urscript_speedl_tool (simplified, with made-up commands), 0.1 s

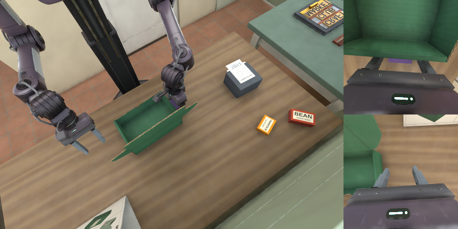R -343 592 157, 25 90 -35, -81 0 -58, 60. L -47 715 381, -1 100 0, -57 0 82, 88. Base. Camera 732, -9 91 41, 100 9 0

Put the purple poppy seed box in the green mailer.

right: speedl(in_tool([0.000, 0.000, 0.000, 0.00, 0.00, 0.00]), a=5)
right: rq_move(116)
left: speedl(in_tool([0.000, 0.000, 0.000, 0.00, 0.00, 0.00]), a=5)
left: rq_move(128)
set_base([0.000, 0.000, 0.00])
